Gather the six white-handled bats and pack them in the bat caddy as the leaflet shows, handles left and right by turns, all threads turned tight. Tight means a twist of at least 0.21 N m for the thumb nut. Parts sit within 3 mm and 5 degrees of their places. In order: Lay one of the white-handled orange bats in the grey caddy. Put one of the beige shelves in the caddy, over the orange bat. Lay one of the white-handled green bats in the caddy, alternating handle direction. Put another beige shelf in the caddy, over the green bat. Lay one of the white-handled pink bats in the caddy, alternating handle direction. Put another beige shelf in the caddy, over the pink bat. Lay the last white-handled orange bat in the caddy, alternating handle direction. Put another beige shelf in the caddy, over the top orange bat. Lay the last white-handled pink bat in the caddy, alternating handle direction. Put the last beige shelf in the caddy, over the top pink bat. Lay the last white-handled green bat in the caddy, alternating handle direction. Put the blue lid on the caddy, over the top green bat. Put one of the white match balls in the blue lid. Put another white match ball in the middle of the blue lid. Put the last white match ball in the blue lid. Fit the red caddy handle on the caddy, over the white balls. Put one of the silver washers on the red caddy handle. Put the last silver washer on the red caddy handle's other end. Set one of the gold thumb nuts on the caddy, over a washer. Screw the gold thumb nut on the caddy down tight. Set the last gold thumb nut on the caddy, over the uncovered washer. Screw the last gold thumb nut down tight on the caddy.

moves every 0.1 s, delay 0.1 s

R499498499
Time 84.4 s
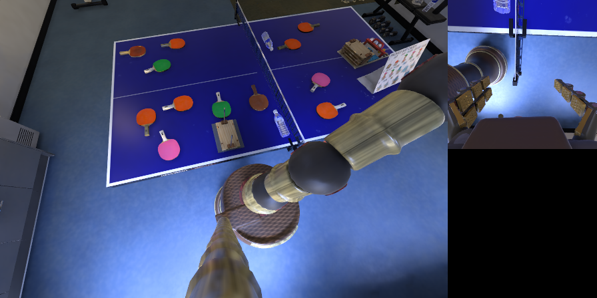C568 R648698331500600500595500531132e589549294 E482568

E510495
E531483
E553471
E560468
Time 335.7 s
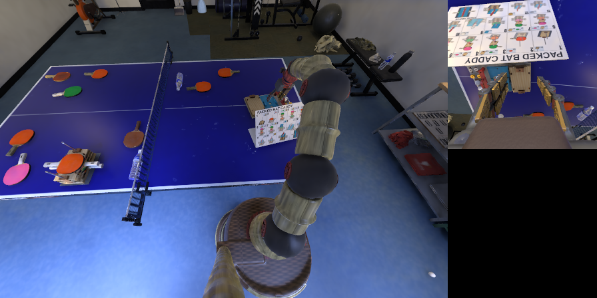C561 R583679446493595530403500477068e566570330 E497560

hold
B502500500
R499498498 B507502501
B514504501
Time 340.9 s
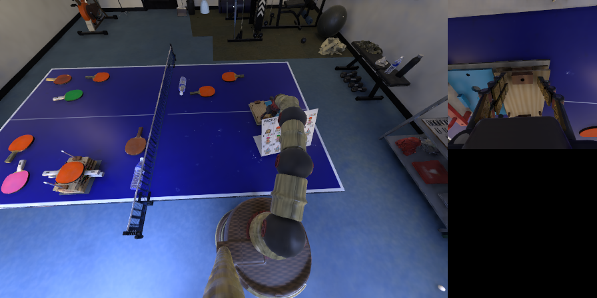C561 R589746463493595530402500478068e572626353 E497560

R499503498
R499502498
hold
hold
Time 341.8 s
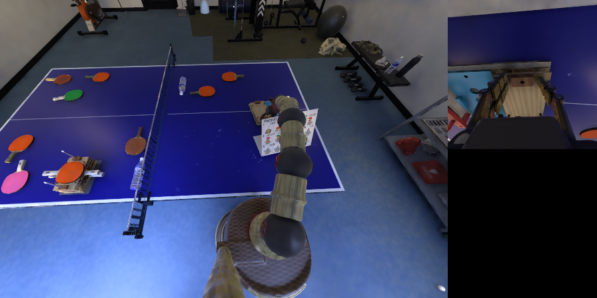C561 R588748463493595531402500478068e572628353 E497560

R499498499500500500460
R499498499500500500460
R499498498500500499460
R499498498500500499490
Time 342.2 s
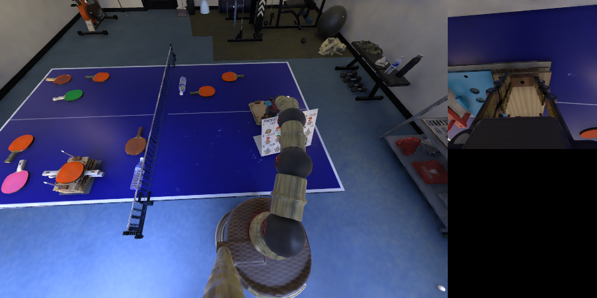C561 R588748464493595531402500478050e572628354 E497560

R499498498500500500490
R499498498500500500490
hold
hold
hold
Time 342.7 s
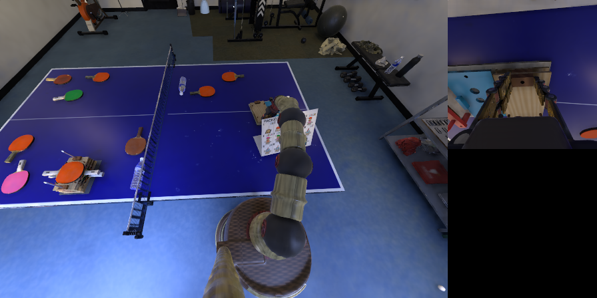C561 R588748463493595531402500478049e572627354 E497560

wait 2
R499495498
R499491498
R499487499
R499485499
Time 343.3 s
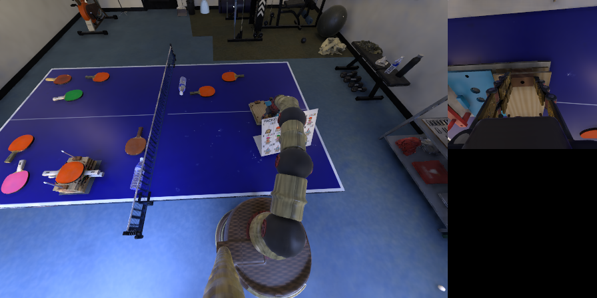C561 R588747463494595530402500478049e572626353 E497560

R499482498
R499480497
R499475496
R498471495
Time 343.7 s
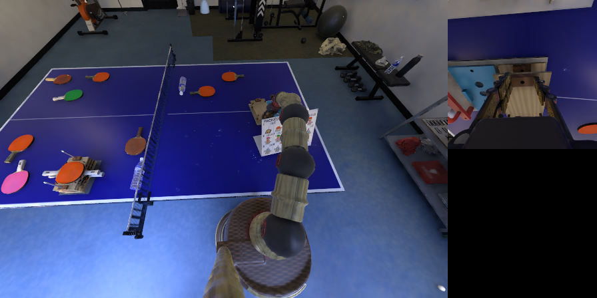C561 R588740463494595530402500478049e572621352 E497560

R498464495
R498460494
R498454494
R498450493
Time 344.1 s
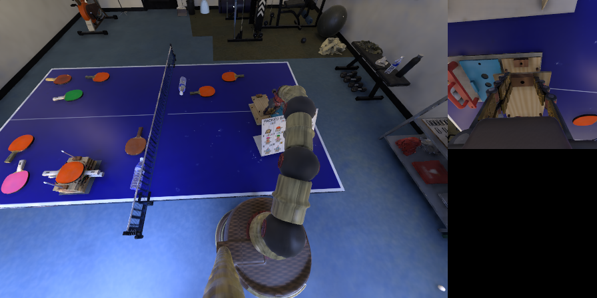C561 R588725461494595531402501478049e571609350 E497560

R497446493
R497446493
R497448493500499500500
R497453493500498500500
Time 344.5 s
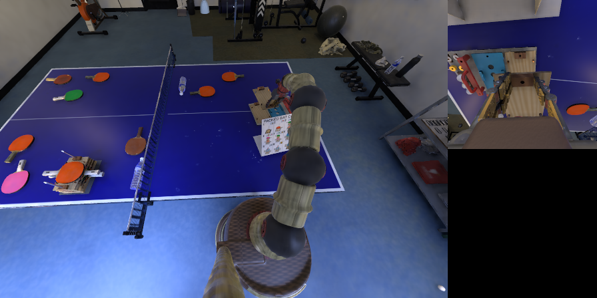C561 R587703459494595531402501478049e570593344 E497560

R495459492500497500500
R493465492500495501500
R489472491500492501500
R487478490500490500500
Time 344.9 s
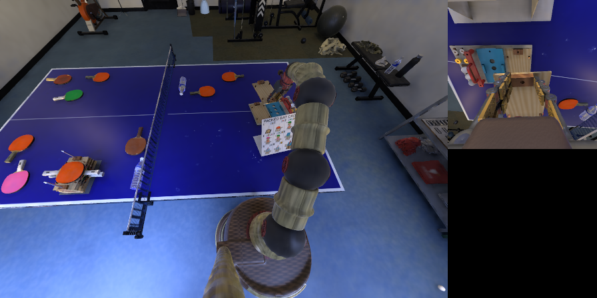C561 R585688456491595530404500472049e569583339 E497560

R484485489500488500500
R481490488500485500500
R479493487501482500500
R476495486501480500500
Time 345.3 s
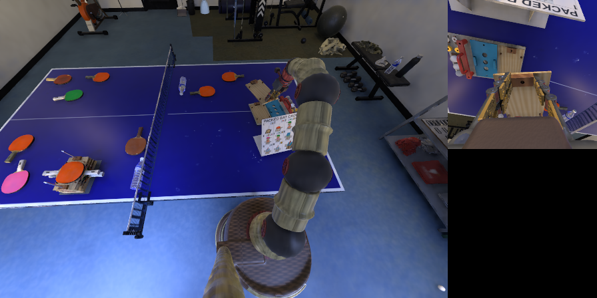C561 R578682451486595527412500453049e567577336 E497560

R474496484500478501500
R472496483500476501500
R470497482500474500500
R467496481500473500500
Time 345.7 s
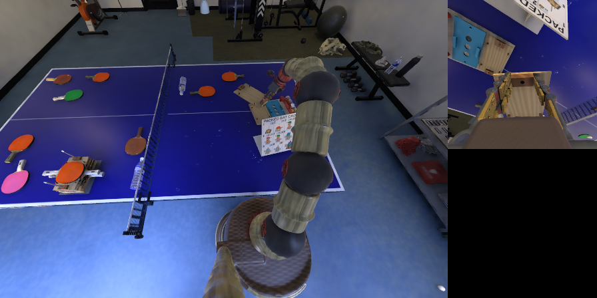C561 R567682445477595521433500425049e564574334 E497560

R466496479500472501500
R466497479500471501500
R466496480500471500500
R467496480500471500500
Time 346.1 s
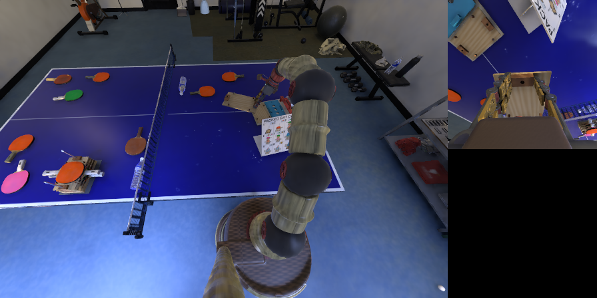C561 R552681437471595509471501404049e560573333 E497560

R467496479500471501500
R467496479500471501500
R467496480500471501500
R467497480499472501500
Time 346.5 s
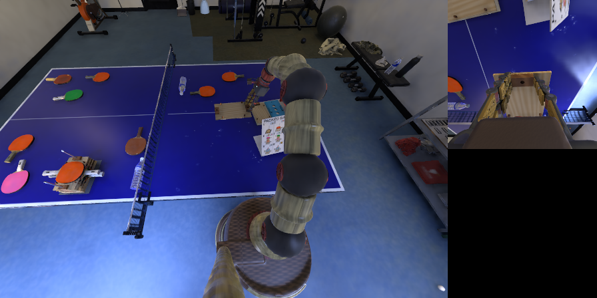C561 R538680428470595496515501401049e554572333 E497560

R467497480499472500500
R467496480500471500500
R468496479500471501500
R469496479499471501500
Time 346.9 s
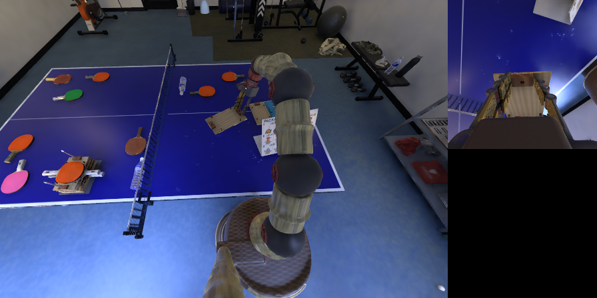C561 R524679420475595483556500417049e546571333 E497560

R469496480499472501500
R469496481500473501500
R472497482500474501500
R474496483499476501500
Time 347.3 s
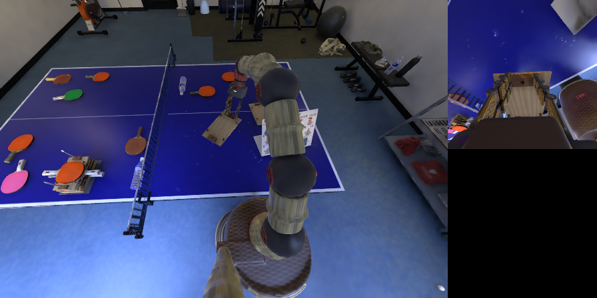C561 R510679412484595474585500448049e537571332 E497560

R477496484499478500500
R479497486500480500500
R481497487499483501500
R484496488499485501500
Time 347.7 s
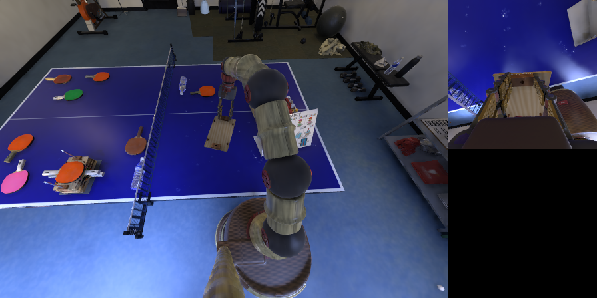C561 R500678406494595471598500478049e529571331 E497560

R486497490499487501500
R488497491499489500500
R491497493499491500500
R493497494500492500500
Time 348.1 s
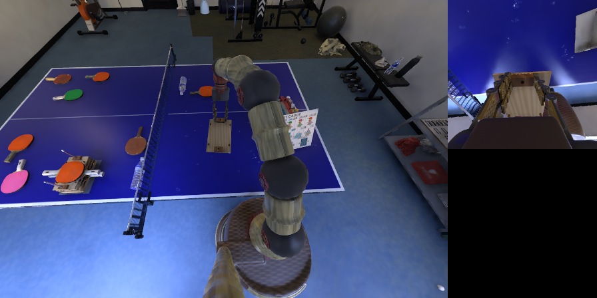C561 R494678402499595469600500497049e524571330 E497560

R495497495500494501500
R497497496499497501500
R500498498499499500500
R501498499
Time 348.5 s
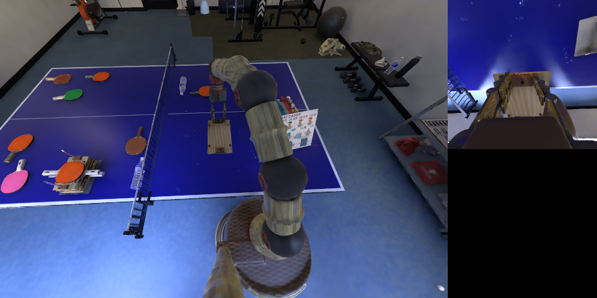C561 R492677401501595469600500505049e522570329 E497560

hold
hold
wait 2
R503498498
hold
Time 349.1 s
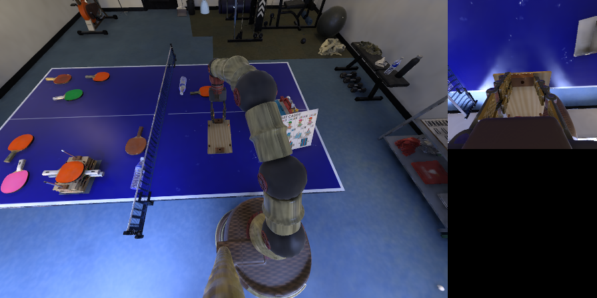C561 R492677401501595469600500505049e522570329 E497560

R503498499
R502497499
hold
hold
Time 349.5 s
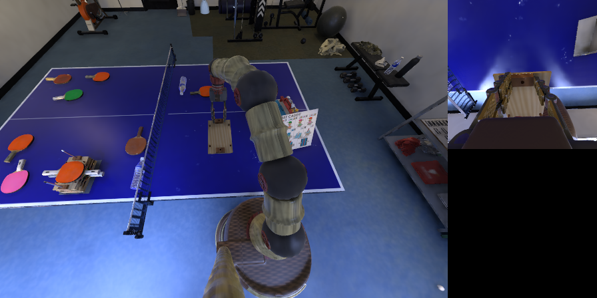C561 R492677401501595469600500505049e522570329 E497560

hold
B499503500
B497507500
R500498498 B495512500
B494516500
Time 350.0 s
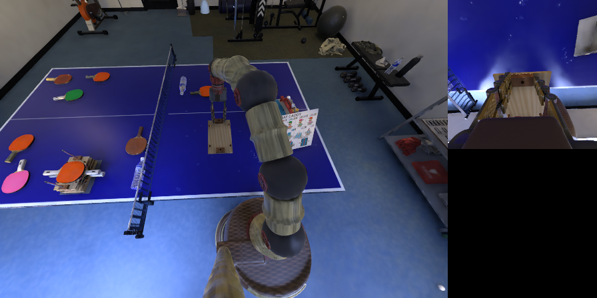C561 R492678401501595469600500505049e521570328 E497560

B492520500
B490524500
B488528500
B487532500
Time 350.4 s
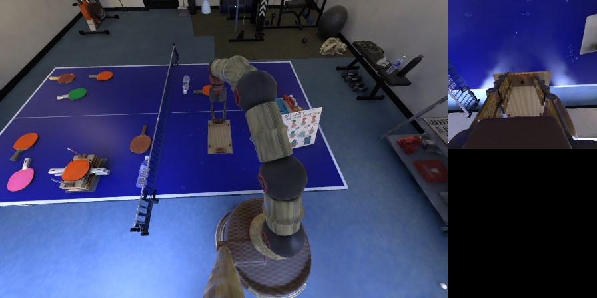C561 R492678401501595469600500505049e521570328 E497560

B486535501
B485538501
B483542500
B482545500
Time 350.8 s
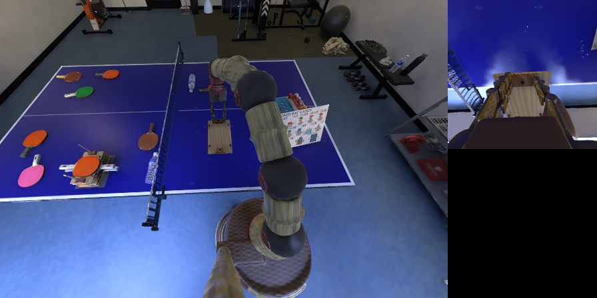C561 R492678401501595469600500505049e521570329 E497560

B481547500
B480549501
B479551501
B479552500
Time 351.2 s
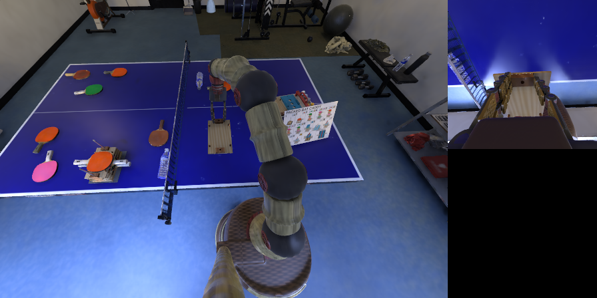C561 R492677401501595469600500505049e522570329 E497560

B478553500
B478554500
B478555500
B478555501
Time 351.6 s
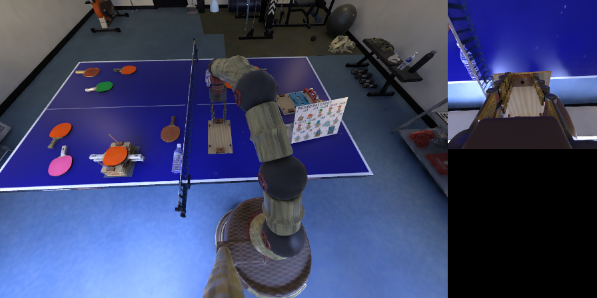C561 R492678401501595469600500505049e522570329 E497560

B478555501
B478555500
B478554500
B478552501
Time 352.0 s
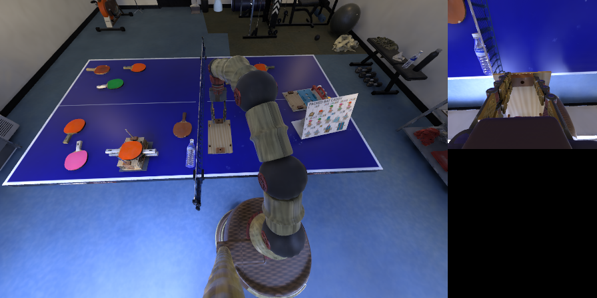C561 R492677401501595469600500505049e522570329 E497560

B479551501
B480549500
B481547500
B482545500
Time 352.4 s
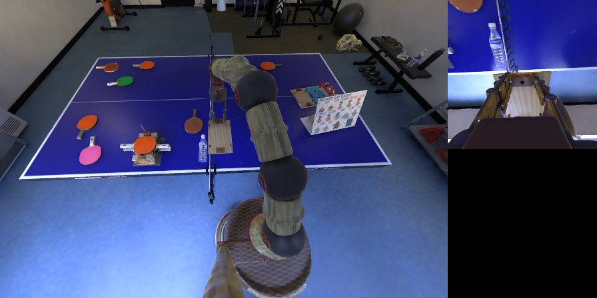C561 R493677401501595469600500505049e522570329 E497560

B484542500
B485538500
B486535500
B487532500
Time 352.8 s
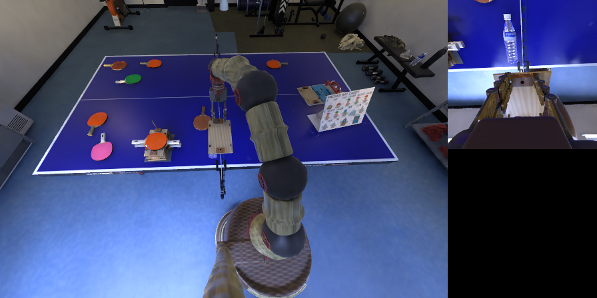C561 R493677401502595469600500505049e523570329 E497560

B488528500
B490524500
B492520501
B493516500
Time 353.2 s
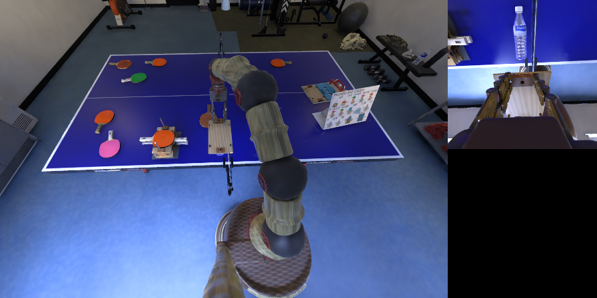C561 R493677401501595469600500505049e523570329 E497560

B495512500
B497508500
B499504500
B500508500
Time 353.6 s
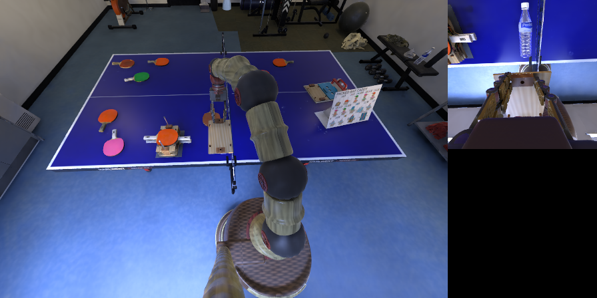C561 R493677401501595469600500505049e523570329 E497560

B500520500
B500534500
B500542500
B500544500
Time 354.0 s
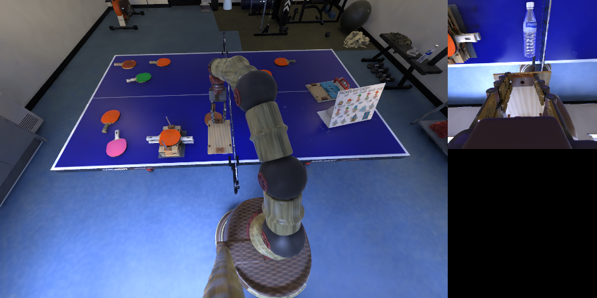C561 R491678401500595469600501505049e518571329 E497560

B500539500
B500527500
B500513500
B501510500
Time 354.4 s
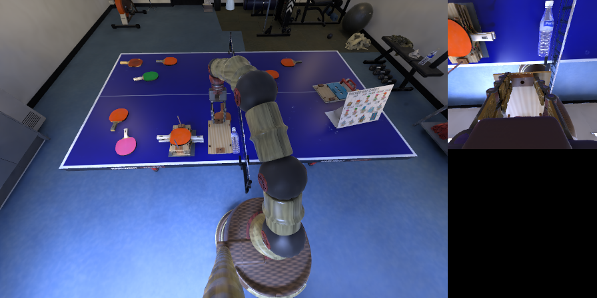C561 R494677401502595469600499505049e526570329 E497560

B503518500
B505530500
B507541501
B509551501
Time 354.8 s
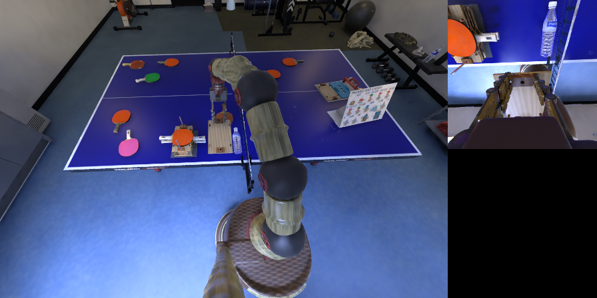C561 R491677401500595469600501505049e518571329 E497560

B510558500
B510562500
B510563501
B510561501
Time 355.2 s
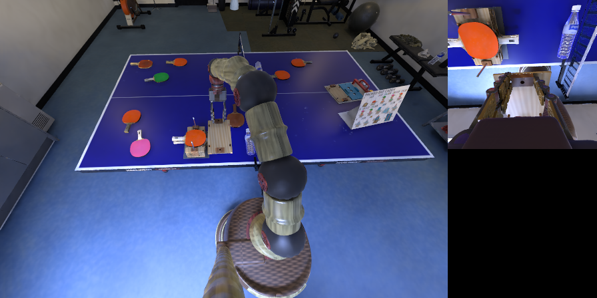C561 R492678401502595469600500505049e522570329 E497560

B509555500
B507548500
B506538501
B504526501
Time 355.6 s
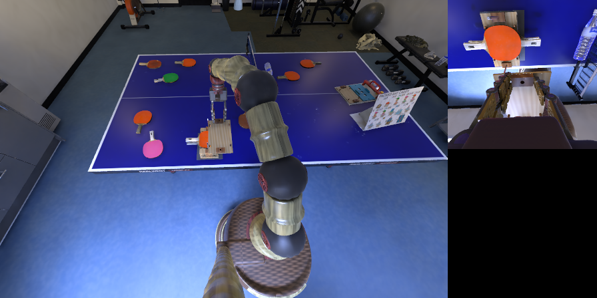C561 R493678401502595469600500505049e524570328 E497560

B502513500
B503505500
B508503500
B515505500
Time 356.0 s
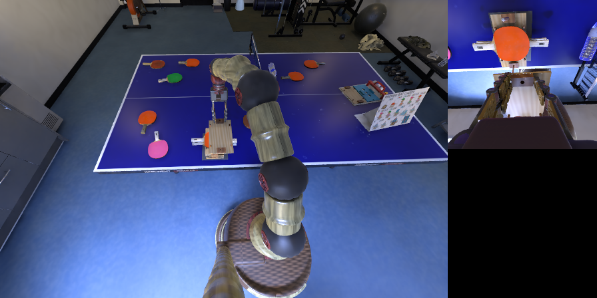C561 R494677401501595469600500505049e524570329 E497560

B522508500
B527510500
B530512500
B530512500
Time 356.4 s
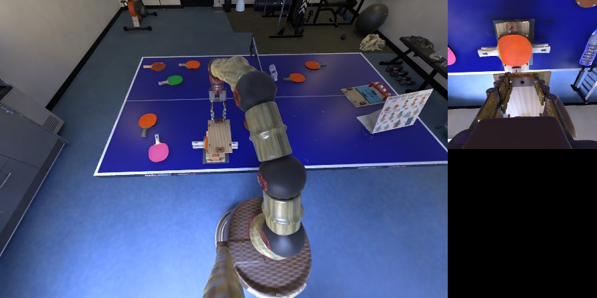C560 R492678402501595469600500505049e521571330 E497560

B529511500
B525510500
B520508500
B513505500
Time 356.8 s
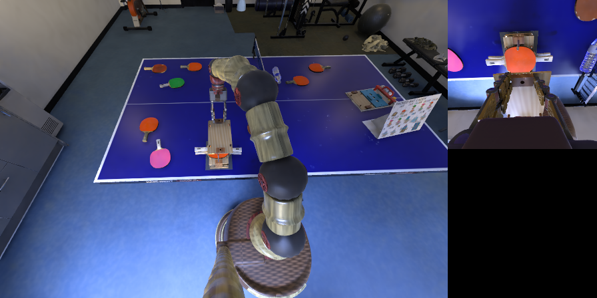C561 R493678400501595469600500505049e522570328 E497560

hold
hold
hold
hold
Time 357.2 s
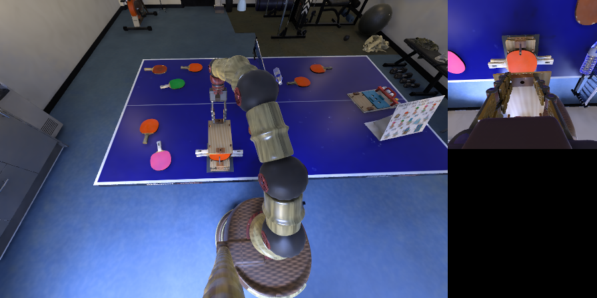C561 R493677400501595469600500505049e523569327 E497560

hold
R500502500
R501504498
R501508496
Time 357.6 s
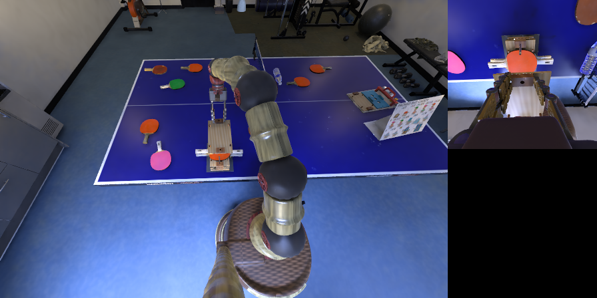C561 R492678401501595469600500505049e522570329 E497560

R500513495500501501500
R500519495501501501500
R500524494
R499524495500500501500
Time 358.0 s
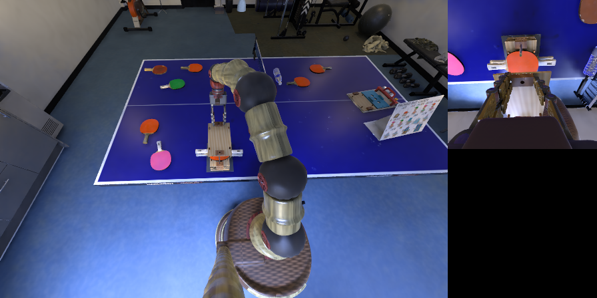C561 R492685400501595470600501504049e522572330 E497560

R499523495
R501519496500501501500
R502515497
R502509499
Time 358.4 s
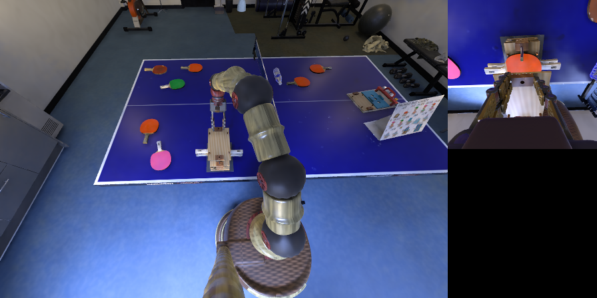C561 R492695398500595470600502503049e521575331 E497560

R501506499
hold
hold
hold
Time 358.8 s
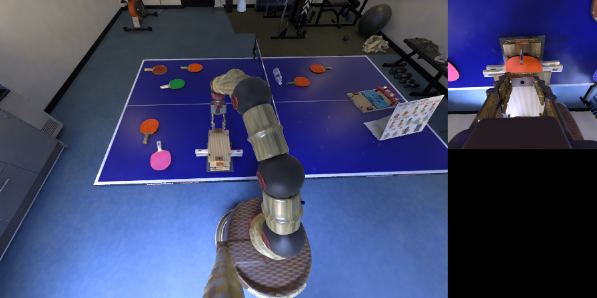C561 R491699398499595470600502503049e521577332 E497560

R502498498
R502498499
R501498501
R501498504
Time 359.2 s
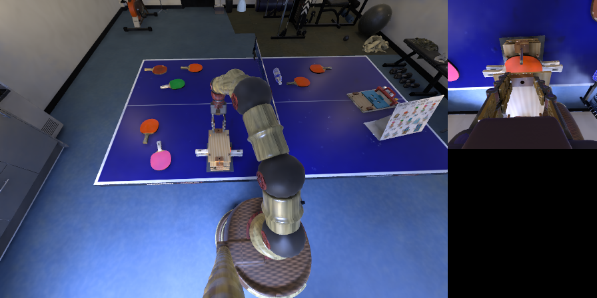C561 R492699398499595470600502503049e521577332 E497560

R501499508
R501499511
R501499511500499501500
R501499509
